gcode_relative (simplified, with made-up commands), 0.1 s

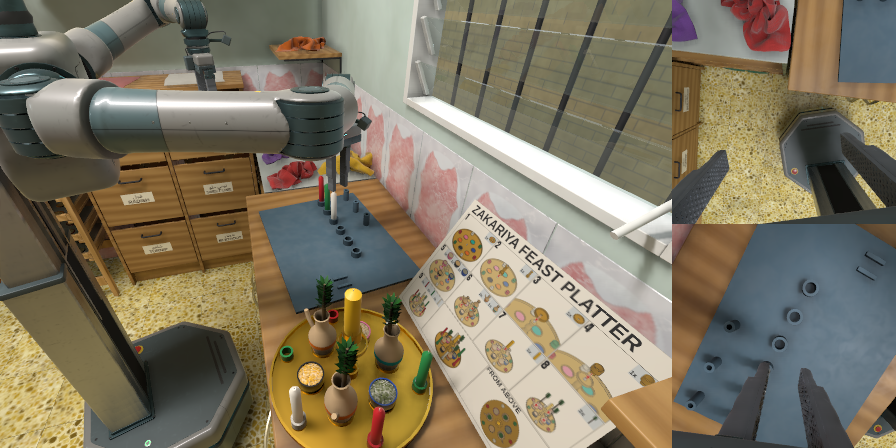R 643 -213 182, 0 0 -100, -98 -18 0, 34. L 416 196 325, 0 0 -100, 0 -100 0, 128. Base. Camera 204 -938 633, 42 70 -57, 86 -51 0

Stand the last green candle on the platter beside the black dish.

T1 G91 G1 X5.0 Y20.3 Z-4.1 A-0.1 B-0.2 C0.6 S33.7
T2 G91 G1 X0.0 Y0.4 Z-0.1
